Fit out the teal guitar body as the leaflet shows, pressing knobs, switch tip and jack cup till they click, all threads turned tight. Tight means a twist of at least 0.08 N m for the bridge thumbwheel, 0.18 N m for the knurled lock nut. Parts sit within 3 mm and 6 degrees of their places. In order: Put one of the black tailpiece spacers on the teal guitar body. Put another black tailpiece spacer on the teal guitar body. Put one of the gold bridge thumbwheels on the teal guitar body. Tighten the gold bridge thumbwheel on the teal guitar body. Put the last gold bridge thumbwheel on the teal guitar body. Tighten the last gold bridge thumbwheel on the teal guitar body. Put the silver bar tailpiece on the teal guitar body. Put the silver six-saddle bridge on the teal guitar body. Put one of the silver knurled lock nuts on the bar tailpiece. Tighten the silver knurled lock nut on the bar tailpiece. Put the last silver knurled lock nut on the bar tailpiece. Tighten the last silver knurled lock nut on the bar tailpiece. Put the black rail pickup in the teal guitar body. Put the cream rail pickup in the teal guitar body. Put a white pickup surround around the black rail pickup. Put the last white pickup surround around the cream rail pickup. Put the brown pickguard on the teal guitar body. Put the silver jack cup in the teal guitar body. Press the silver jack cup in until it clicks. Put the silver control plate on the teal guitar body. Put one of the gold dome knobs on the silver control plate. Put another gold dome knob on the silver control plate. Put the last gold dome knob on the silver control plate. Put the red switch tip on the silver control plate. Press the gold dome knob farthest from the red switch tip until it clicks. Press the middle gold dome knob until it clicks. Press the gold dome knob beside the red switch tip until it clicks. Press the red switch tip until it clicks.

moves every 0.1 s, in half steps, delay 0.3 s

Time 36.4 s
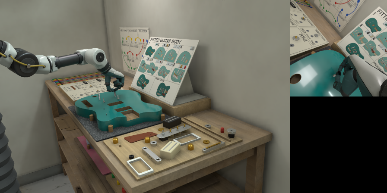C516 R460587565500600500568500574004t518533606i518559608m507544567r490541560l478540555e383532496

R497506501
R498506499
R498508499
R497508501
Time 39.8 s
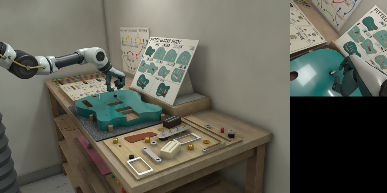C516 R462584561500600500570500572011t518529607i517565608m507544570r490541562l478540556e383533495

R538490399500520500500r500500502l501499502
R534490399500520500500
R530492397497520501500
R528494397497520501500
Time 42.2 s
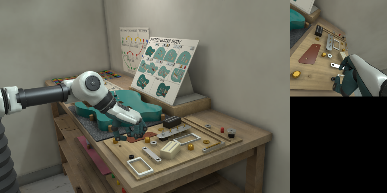C516 R485593432500600500599500514011t517529607i518565608m507544574r490540566l479539559e388535396

R499502502
hold
hold
hold
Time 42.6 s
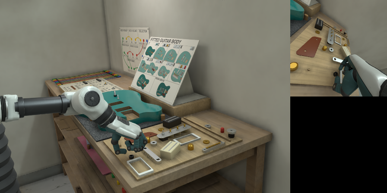C516 R485600430500600500599500514011t517529607i518565608m507544574r490540566l479539559e386538398

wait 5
R499496502
R501496503
hold
hold
R499498502
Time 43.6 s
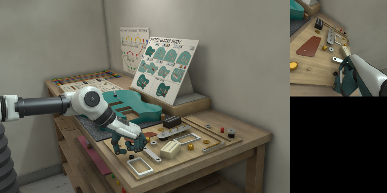C516 R485600429500600500599500514011t517529607i518565608m507544574r490540566l479539559e386538398

R501508503
R503518503500502500500
R503520503
R500518504
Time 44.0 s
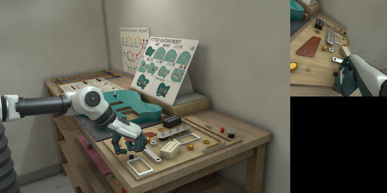C516 R485600430500600500599500514011t517529607i518565608m507544574r490540566l479539559e386538399

R499510502
hold
hold
hold
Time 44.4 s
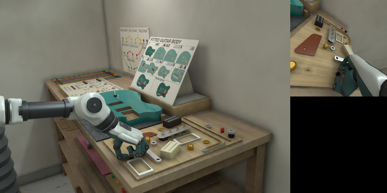C516 R486605430500600500599500513010t517529607i518565607m507544574r490540566l479539559e386541403

hold
hold
Rt500500499
hold
hold
Rt500504500i500495500
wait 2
Rt500503500i500496500
Ri500496500
Rt500498500i500499500
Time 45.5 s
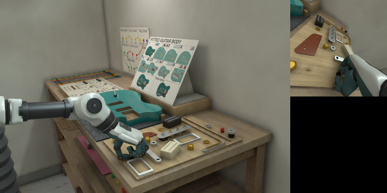C516 R486605430500600500599500513006t517531606i518562607m507544574r490540566l479539559e386541403

Rt500500499i500498499m500500499r500501499l500500499
Rt501502498m500500497r500500497l500500497
R497492501t501504499i501497499
R497480501m500500497r500500497
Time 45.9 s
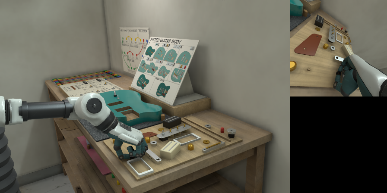C516 R486605430500600500599500513004t517532606i518560608m507544574r490540566l479539559e386541403

R499462502i501496499m500500497r500500497l501501498
R498446504t500503499m500500497l501501498
R498440504m500500497r500500497l500501498
R499442502t500504498i500496498m500500497l500500498
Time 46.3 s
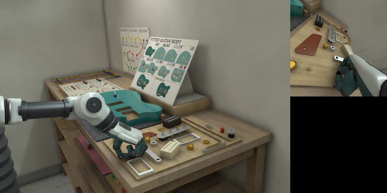C516 R486604430500600500599500513003t518533606i519559607m507544571r491540563l479539557e386540402

R499458502
R499478502t500503499m500501498r499501498l500501498
hold
hold
